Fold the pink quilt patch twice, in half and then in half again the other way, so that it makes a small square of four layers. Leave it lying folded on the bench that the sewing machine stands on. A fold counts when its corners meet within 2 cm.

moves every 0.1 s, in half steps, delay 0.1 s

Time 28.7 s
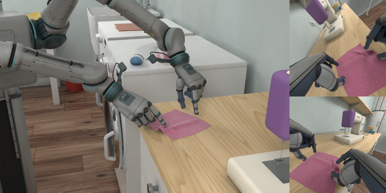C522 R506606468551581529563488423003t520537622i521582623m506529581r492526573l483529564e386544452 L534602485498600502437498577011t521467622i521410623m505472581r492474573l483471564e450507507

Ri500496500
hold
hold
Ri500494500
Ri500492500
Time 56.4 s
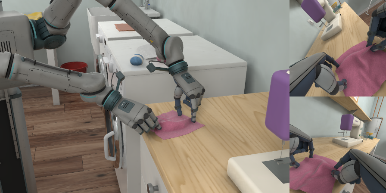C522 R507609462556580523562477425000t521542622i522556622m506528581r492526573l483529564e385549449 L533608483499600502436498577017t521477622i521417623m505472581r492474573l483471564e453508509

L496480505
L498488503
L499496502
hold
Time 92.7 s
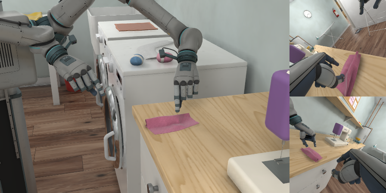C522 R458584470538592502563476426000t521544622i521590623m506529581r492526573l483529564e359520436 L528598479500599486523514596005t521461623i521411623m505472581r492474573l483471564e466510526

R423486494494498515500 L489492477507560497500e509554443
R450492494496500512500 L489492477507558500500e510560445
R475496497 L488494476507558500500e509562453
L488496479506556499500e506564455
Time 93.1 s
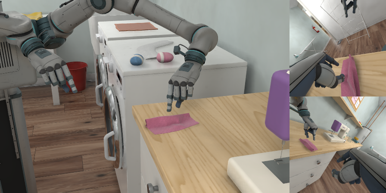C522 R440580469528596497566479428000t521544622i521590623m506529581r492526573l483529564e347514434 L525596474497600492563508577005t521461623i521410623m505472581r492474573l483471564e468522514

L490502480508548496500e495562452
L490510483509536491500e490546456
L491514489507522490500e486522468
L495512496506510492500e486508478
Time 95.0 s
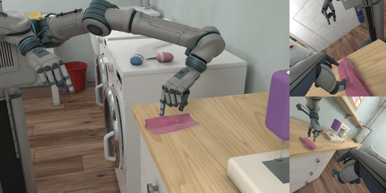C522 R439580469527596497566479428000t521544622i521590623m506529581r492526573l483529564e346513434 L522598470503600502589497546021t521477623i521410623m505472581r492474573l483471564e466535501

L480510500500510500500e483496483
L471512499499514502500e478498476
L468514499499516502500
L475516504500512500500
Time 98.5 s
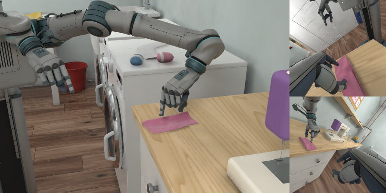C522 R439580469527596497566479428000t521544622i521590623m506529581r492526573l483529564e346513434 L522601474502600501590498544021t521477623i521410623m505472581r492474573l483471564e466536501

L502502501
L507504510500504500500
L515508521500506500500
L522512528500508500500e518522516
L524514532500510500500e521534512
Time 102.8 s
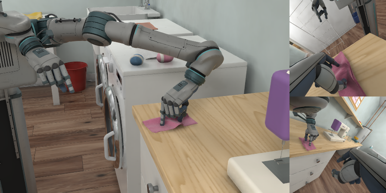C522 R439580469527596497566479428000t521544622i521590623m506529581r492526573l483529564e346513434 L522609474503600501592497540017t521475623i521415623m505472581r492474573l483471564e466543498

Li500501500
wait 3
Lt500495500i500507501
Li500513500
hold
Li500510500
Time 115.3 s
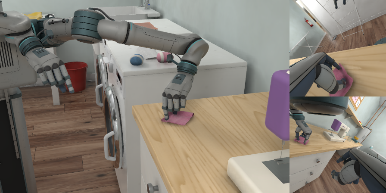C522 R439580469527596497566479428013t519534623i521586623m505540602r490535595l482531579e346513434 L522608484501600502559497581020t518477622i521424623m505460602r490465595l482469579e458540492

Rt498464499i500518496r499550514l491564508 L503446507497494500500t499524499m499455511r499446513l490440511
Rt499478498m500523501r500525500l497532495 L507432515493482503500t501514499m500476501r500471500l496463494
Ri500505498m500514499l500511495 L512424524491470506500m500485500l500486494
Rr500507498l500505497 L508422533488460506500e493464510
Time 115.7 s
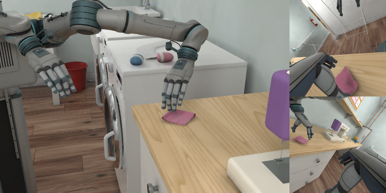C522 R439580469527596497566479428093t515492622i521603619m504597624r487600621l472597601e346513434 L523596486500600499551501586093t515508622i521397619m504402623r487398621l471403601e457533493

Rt500499500r500505499l500504498 L499424539488454506500
L478434538489452505500
L455444539492450501500
Rl500501500 L442456537493452500500r500499500
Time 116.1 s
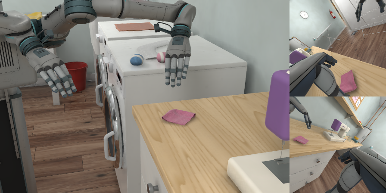C522 R440580469527596497566479428093t515490622i521603619m504604623r487606619l472601599e346513434 L520580494499600490518510598093t515510622i521396619m504395623r487395620l472399599e453525494

L439464533494456501500
L452476525496468502500
L469484515498480503500
L487494508499490502500
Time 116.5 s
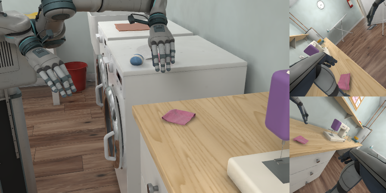C522 R439580469527596497566479428093t515490622i521603619m504604623r487606619l472602598e346513434 L509573500502599486488514598093t515510622i521396619m504395623r487394619l472399599e439521488

L496500502
hold
hold
hold
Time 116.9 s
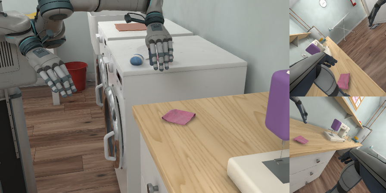C522 R439580469527596497566479428093t515490622i521603619m504604623r487606619l472602598e346513434 L508573501502599486486514598093t515510622i521396619m504395623r487394619l472399599e437521487

hold
hold
hold
hold
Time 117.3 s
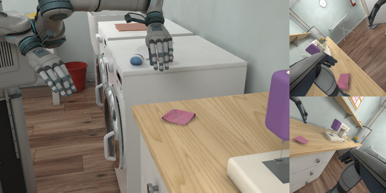C522 R439580469527596497566479428093t515490622i521603619m504604623r487606619l472602598e346513434 L508573501502599486486514598093t515510622i521396619m504395623r487394619l472399599e437521487

hold
hold
hold
hold
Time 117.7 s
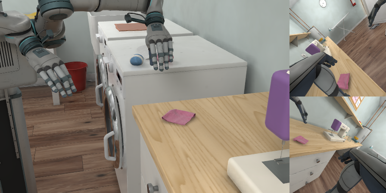C522 R439580469527596497566479428093t515490622i521603619m504604623r487606619l472602598e346513434 L508573501502599486486514598093t515510622i521396619m504395623r487394619l472399599e437521487

done
